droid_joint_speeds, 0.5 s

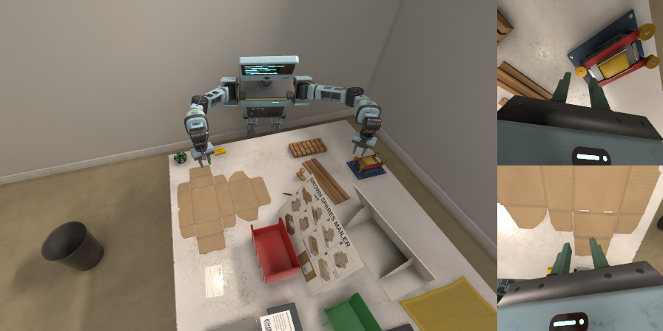R joints 145 29 -106 46 -73 97 163, 680 -338 153, 1 0 -100, 52 -85 0, 34. L joints 147 60 -105 69 98 -97 157, 572 518 121, 0 0 -100, 50 86 0, 34. Torso joints 267. Base. Camera 1523 -53 1107, -66 -4 -75, -2 100 -3

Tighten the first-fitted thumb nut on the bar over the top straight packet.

[0.00, 0.00, 0.00, 0.00, 0.00, 0.00, 0.00, 0.69, -0.01, 0.00, 0.00, 0.00, 0.00, 0.01, 0.01, 0.69, 0.000, 0.000, 0.000, 0.000]
